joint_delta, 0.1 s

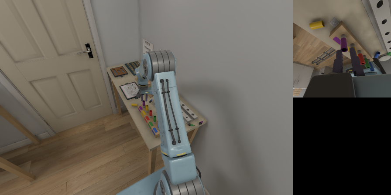R joints 14 41 1 89 -15 68 -4, 588 -113 89, -13 9 -99, -50 -87 -1, 18. Torso joints 492. Camera 15 147 664, 67 -34 -66, -45 -89 0

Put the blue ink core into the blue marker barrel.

R505494499497495512491506
